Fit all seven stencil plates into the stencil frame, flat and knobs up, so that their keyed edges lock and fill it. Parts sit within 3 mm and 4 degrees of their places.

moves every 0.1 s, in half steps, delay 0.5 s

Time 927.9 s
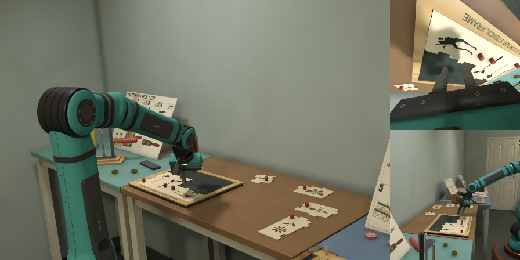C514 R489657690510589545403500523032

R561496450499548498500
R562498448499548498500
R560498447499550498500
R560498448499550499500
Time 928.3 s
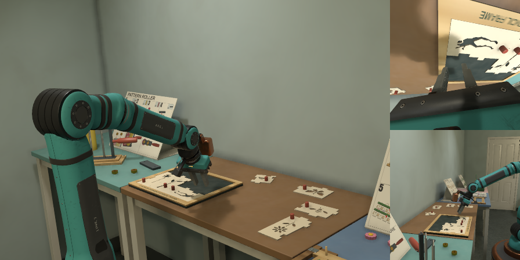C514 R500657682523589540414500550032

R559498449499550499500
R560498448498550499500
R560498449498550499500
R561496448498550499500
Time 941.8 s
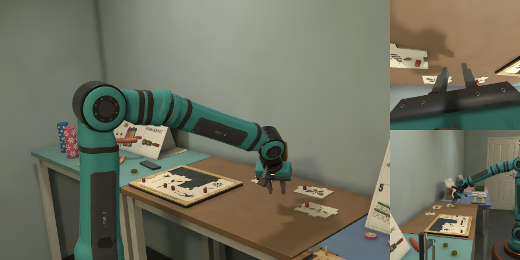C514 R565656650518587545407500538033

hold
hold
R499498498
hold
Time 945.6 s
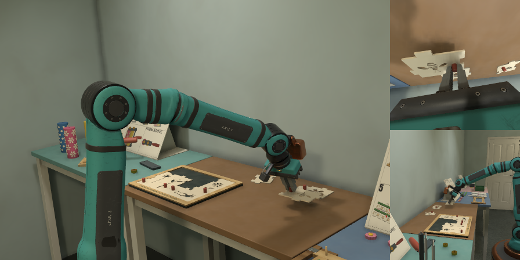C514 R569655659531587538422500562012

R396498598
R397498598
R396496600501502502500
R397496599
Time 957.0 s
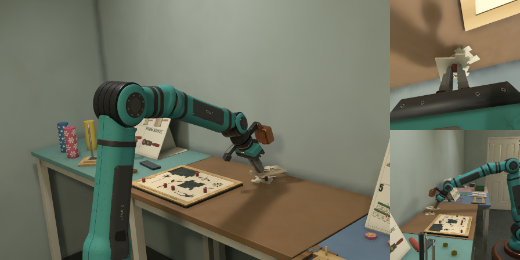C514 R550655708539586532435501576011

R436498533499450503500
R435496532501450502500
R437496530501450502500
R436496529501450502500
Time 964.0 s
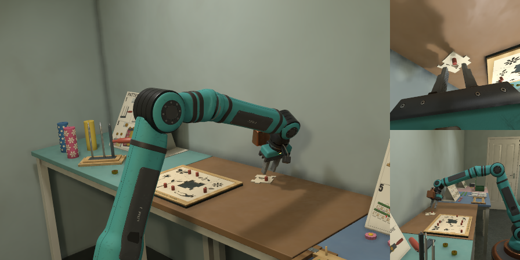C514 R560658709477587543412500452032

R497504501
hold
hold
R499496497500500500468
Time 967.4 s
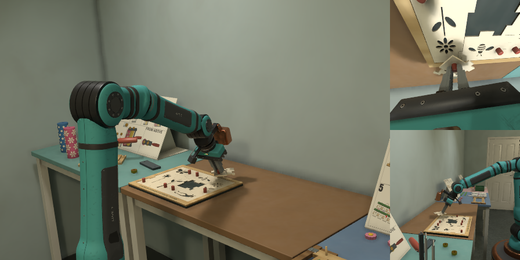C514 R512655712532588537424501565011

R431498493500548500500
R431500492500548500500
R431502492500548500500
R437512491500544500500
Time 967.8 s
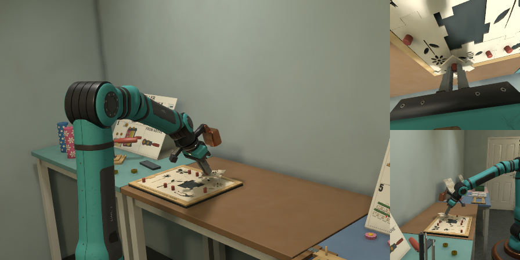C514 R500655711541587526445501584011

R445522494500538500500
R463530493500526500500
R476532496500516502500
R490522497
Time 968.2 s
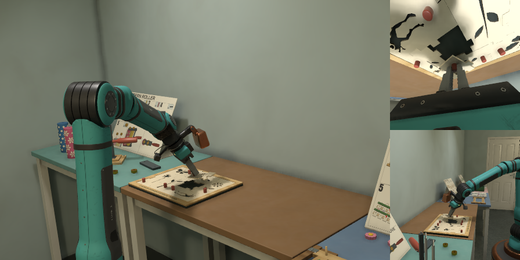C514 R487655710547587512474501597011

hold
R498500498
R498498498
hold
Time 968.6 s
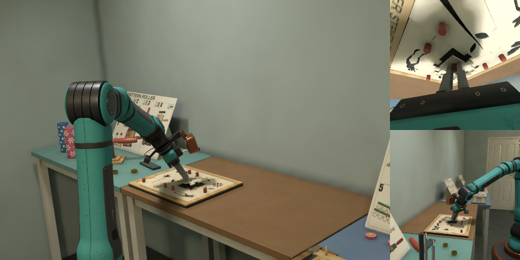C514 R481660709549587505489501599011

hold
R500498500
R500500500
R500504500
R500508498
R500508498
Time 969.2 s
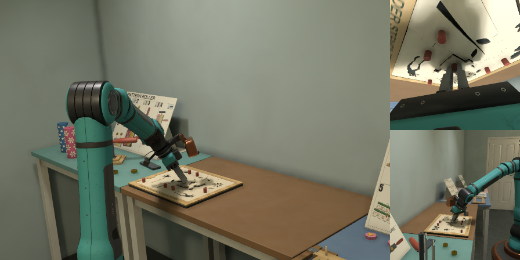C514 R481662709548588504490501599011

R500506498
hold
hold
R498500498500500500513
hold
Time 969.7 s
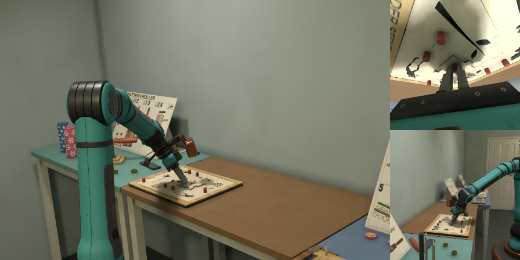C514 R481663710548588504490501599011

hold
hold
R500494498500500500508
R498482498
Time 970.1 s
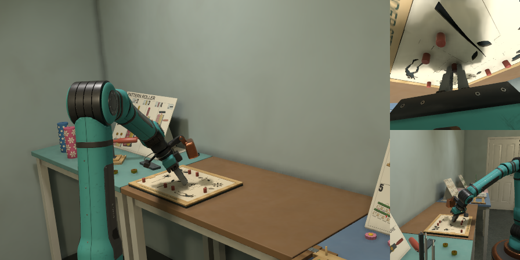C514 R481664709548587505490500599011

R498464498500500500540
R492440497500500500540
R486420497500500500540
R476402496500500500537
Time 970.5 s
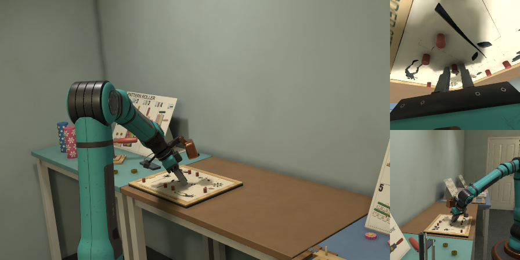C514 R481664709548587505490500599032

R466392495
R462400494
R460414494
R468438495
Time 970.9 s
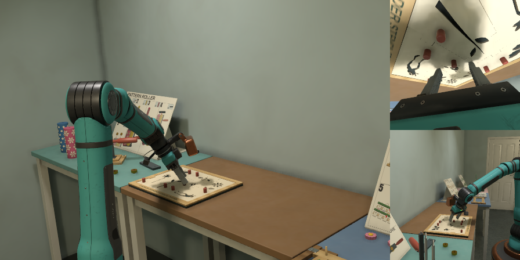C514 R480658709548587504490501599082

R476456496
R486474497
hold
hold
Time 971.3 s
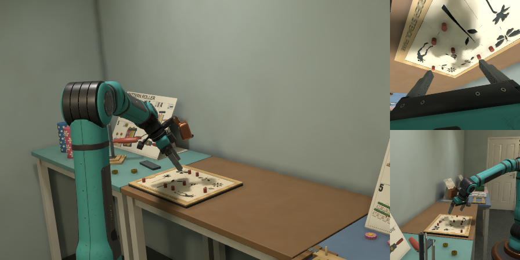C514 R475641709548587505490500599110

hold
hold
hold
hold
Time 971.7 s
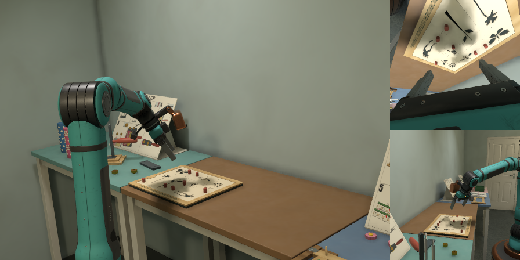C514 R471634709548587504490501599110

hold
hold
hold
hold
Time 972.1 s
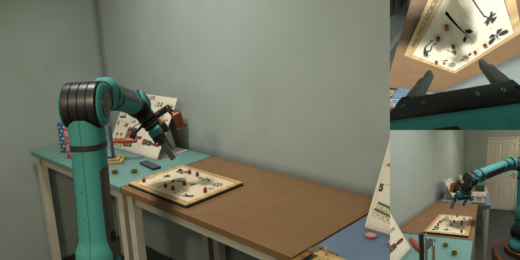C514 R471634709548587504490501599110

hold
hold
hold
hold
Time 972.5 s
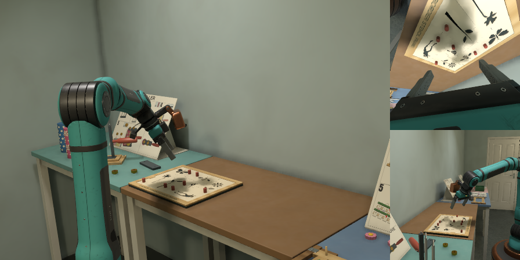C514 R471634709548587504490501599110

done
